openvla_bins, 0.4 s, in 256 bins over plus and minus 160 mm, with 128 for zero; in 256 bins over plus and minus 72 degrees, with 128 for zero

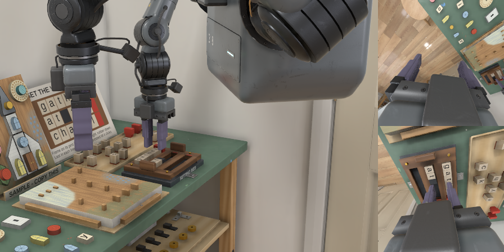R -88 44 1539, 0 95 30, -88 -14 45, 30. L -180 12 1008, 0 95 31, -19 -30 94, 94. Base. Camera 587, 0 -95 -31

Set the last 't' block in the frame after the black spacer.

61 115 166 128 129 128 82 128 128 128 128 128 128 255 128 128 128
